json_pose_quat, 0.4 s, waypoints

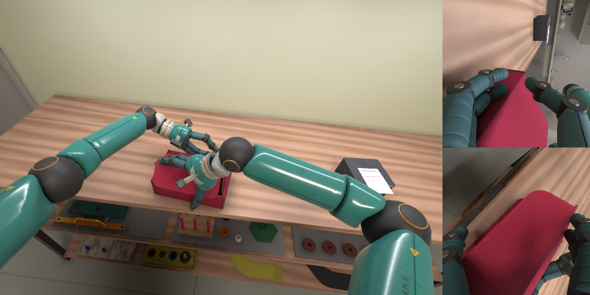R 516 6 90, 19 60 -78, 56 59 59, 126, tips 0 -75 145, 12 78 145, -12 74 146. L 657 -69 79, -16 -92 -37, -12 -35 93, 22, tips 0 20 146, 12 -19 146, -12 -19 146. Base. Camera 174 -112 578, 71 2 -70, 9 -99 6
{"right": {"position": [0.516, 0.006, 0.090], "rotation": [0.011, -0.309, -0.890, -0.334], "gripper": 0.126, "thumb": [0.000, -0.075, 0.145], "index": [0.012, 0.078, 0.145], "middle": [-0.012, 0.074, 0.146]}, "left": {"position": [0.657, -0.069, 0.079], "rotation": [0.562, 0.821, -0.097, -0.033], "gripper": 0.022, "thumb": [0.000, 0.020, 0.146], "index": [0.012, -0.019, 0.146], "middle": [-0.012, -0.019, 0.146]}, "base": [0.000, 0.000, 0.000]}

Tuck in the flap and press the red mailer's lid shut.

{"right": {"position": [0.488, 0.011, 0.106], "rotation": [0.013, -0.307, -0.890, -0.337], "index": [0.012, 0.072, 0.147]}, "left": {"position": [0.657, -0.069, 0.078], "rotation": [0.562, 0.821, -0.093, -0.034], "thumb": [0.000, 0.021, 0.145], "index": [0.012, -0.018, 0.146], "middle": [-0.012, -0.018, 0.146]}}
